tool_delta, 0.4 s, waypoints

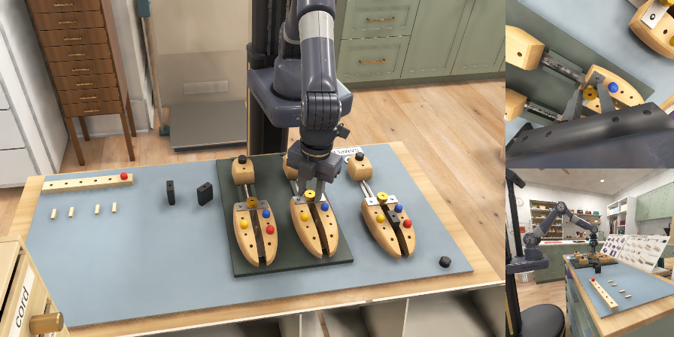R 140 686 729, 0 100 0, 84 0 -54, 31. Base. Camera 766, 1 64 77, 100 -1 0

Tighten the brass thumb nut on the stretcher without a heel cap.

R500500500500500500484 B500501500
